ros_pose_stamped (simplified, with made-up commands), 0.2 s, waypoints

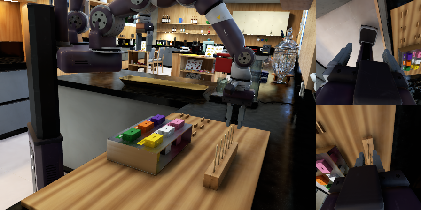R 369 -573 129, -1 0 -100, 50 -87 -1, 26. L 349 38 337, 0 0 -100, 0 -100 0, 94. Base. Camera -300 -1109 404, 53 80 -27, 84 -54 6
right_pose: {position: {x: 0.3691, y: -0.5735, z: 0.1288}, orientation: {x: -0.966, y: -0.259, z: 0.004, w: 0.003}}
right_gripper: {position: 0.0259}
left_pose: {position: {x: 0.3485, y: 0.0384, z: 0.3371}, orientation: {x: -1.000, y: 0.000, z: 0.000, w: 0.001}}
left_gripper: {position: 0.0940}
base: {forward: 0.0000, left: 0.0000, turn_left: 0.000}

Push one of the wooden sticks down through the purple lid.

right_pose: {position: {x: 0.3688, y: -0.5732, z: 0.1233}, orientation: {x: -0.966, y: -0.259, z: 0.003, w: 0.002}}
left_pose: {position: {x: 0.3486, y: 0.0385, z: 0.3370}, orientation: {x: -1.000, y: 0.000, z: 0.000, w: 0.001}}
base: {forward: 0.0000, left: 0.0000, turn_left: -0.001}
